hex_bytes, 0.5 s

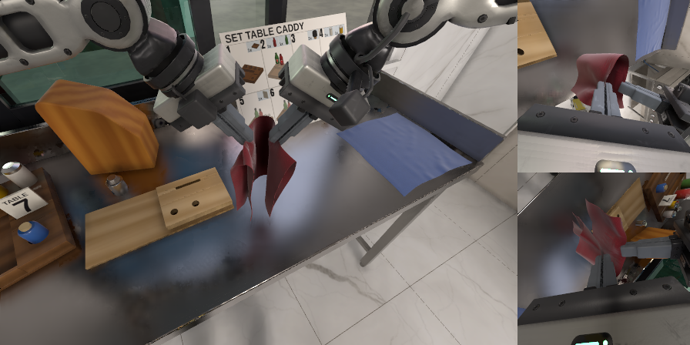R 32 232 283, -54 84 12, -84 -53 -5, 2. L -24 231 282, 54 83 13, 84 -54 -3, 2. Base. Head 0 49. Camera 472, 0 75 66, 100 0 0

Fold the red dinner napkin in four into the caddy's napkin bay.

82083B8217EB7CA86BFE17E78007FA7E581B7C3FE5800800800800800
